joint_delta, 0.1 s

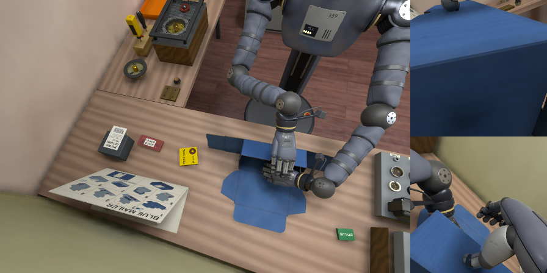R joints 53 3 -47 90 18 -80 32, 615 65 186, 19 7 -98, 91 37 20, 71, tips 15 6 125, 21 92 126, 4 91 125, -12 92 122, -28 92 108. L joints 59 15 -58 39 109 -74 -66, 596 56 22, -29 -29 -91, -24 95 -22, 62, tips 29 -8 124, 21 -84 125, 4 -84 126, -12 -85 122, -28 -86 109. Torso joints 695. Base. Camera 885 -24 929, -30 -27 -91, -44 89 -11

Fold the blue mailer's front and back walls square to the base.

R492498496474494530497502t502498500i500500500m500500500r500500500l500500500 L490489508466506503460505t476504499i500500500m500501500r500501500l500500500 T499
